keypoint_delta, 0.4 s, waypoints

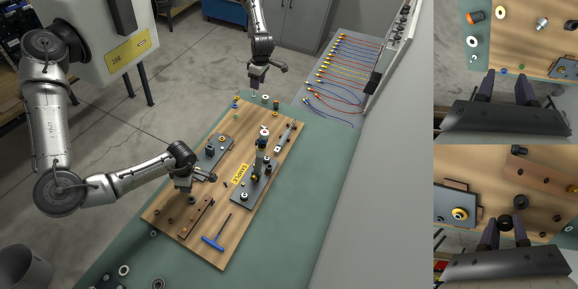R -118 800 475, -1 100 0, -10 0 -100, 28. L 164 681 904, 0 100 0, -52 0 -85, 40. Base. Camera 865, -1 77 64, 100 1 0

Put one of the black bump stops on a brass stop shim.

R525493584513499485487499516 L500500500 B500500500
